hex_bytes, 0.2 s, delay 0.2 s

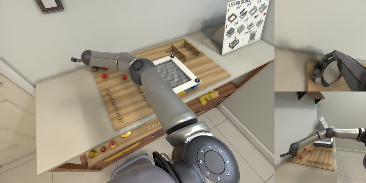R -253 526 538, -25 97 5, 23 0 97, 10, tips 14 23 91, 15 54 92, 5 37 57, -8 34 51. Base. Head -27 56. Camera 1415, 0 83 56, 100 0 0

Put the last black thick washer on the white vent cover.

82380665F7FA80181AE99800800800800800800800800800800800800800800800800800
